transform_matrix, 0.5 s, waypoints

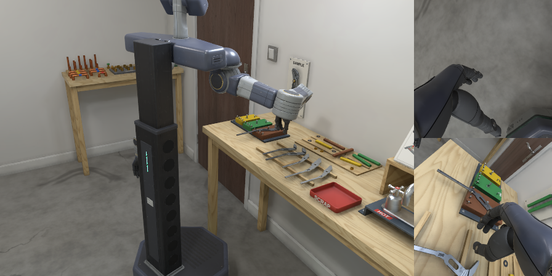R 400 -289 947, 3 0 -100, 42 91 1, 25, tips 15 27 124, 24 67 125, 6 67 125, -10 40 66, -22 39 59. L 107 468 496, -9 -47 -88, -15 -87 48, 96, tips 15 12 123, 21 -106 124, 4 -106 125, -13 -107 122, -28 -104 102. Base. Camera -948 -1185 1612, 63 66 -41, 72 -69 0
right matrix: -0.907 0.420 0.027 0.400 0.420 0.908 -0.003 -0.289 -0.026 0.008 -1.000 0.947; gripper: 0.025; thumb: 0.015 0.027 0.124; index: 0.024 0.067 0.125; middle: 0.006 0.067 0.125; ring: -0.010 0.040 0.066; little: -0.022 0.039 0.059
left matrix: 0.985 -0.146 -0.090 0.107 -0.172 -0.866 -0.469 0.468 -0.009 0.477 -0.879 0.496; gripper: 0.096; thumb: 0.015 0.012 0.123; index: 0.021 -0.106 0.124; middle: 0.004 -0.106 0.125; ring: -0.013 -0.107 0.122; little: -0.028 -0.104 0.102
base: 0.000 0.000 0.000

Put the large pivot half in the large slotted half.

right matrix: -0.998 -0.067 0.004 0.333 -0.067 0.998 -0.003 -0.477 -0.004 -0.003 -1.000 0.940; gripper: 0.026; index: 0.023 0.067 0.126; little: -0.021 0.039 0.059
left matrix: 0.985 -0.146 -0.090 0.107 -0.171 -0.866 -0.471 0.468 -0.009 0.479 -0.878 0.496
